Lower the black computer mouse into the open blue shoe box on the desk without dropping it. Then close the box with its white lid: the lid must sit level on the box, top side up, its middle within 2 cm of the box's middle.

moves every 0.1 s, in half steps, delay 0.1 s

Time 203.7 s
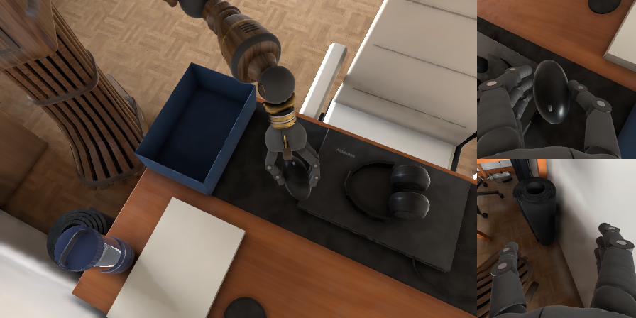C568 R287723327553563443432491427126t500425645i523574647m500574647r477574647e203636406 L520685311520578441403523497057t500528649i523453647m500453647r477456650e471647424

L401472520504490495500
L402472523501490493500
L402474523498490493500
L403478525497492495500
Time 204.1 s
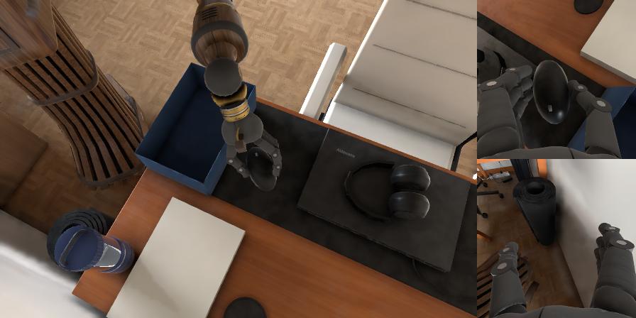C568 R287723327553563443432491427126t500425645i523574647m500574647r477574647e204636406 L498679316529578445405528490057t500528649i523453647m500453647r477456650e474637435

L403484527495494496500
L402490529493494499500
L403500535493492502500
L409512540494490508500
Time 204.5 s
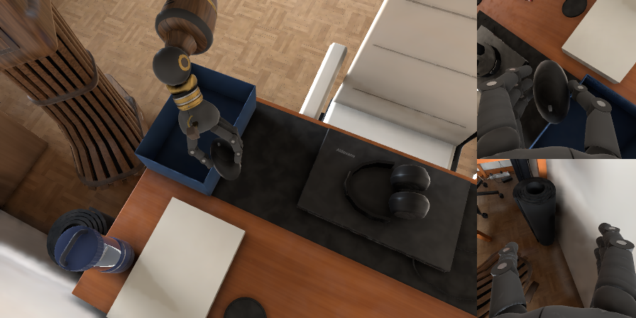C568 R287723327553563443432491427126t500425645i523574647m500574647r477574647e204636406 L479676321534575443406530484057t500528649i523453647m500453647r477456650e476628438

L426538541492488509500
L447560537492486509500
L473568524497490507500
L491568511
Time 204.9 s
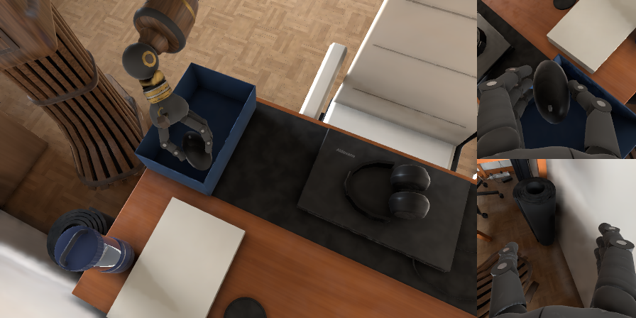C568 R287723327553563443432491427126t500425645i523574647m500574647r477574647e203636406 L462684330535574442407524474057t500528649i523453647m500453647r477456650e469638445

L496570502
L497574500
L497576500
L497564503
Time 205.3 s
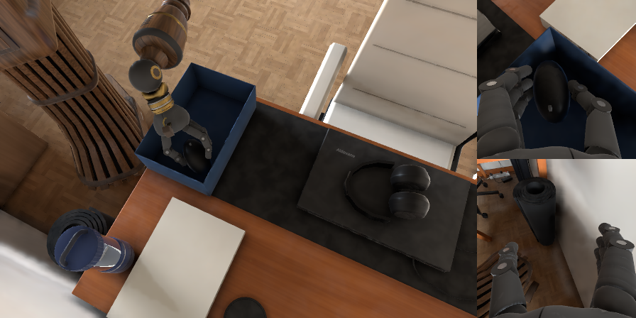C568 R287723327553563443432491427126t500425645i523574647m500574647r477574647e203636406 L461702331535574443407523472057t500528649i523453647m500453647r477456650e447665450

L497548503
L497532500
L498522499
L500514500
